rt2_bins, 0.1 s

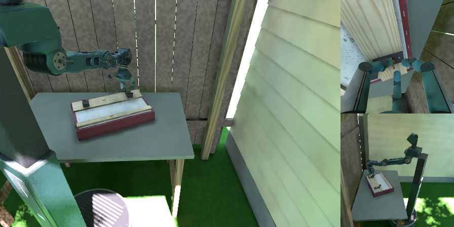R 635 121 130, 24 5 -97, 95 18 24, 27, tips 0 -22 153, 18 11 152, -19 11 152. Base. Camera -319 -678 819, 73 35 -59, 46 -89 5

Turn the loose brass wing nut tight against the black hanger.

0 127 128 126 119 129 162 208 128 128 128 128 128 128 128 128 128 128 128 128
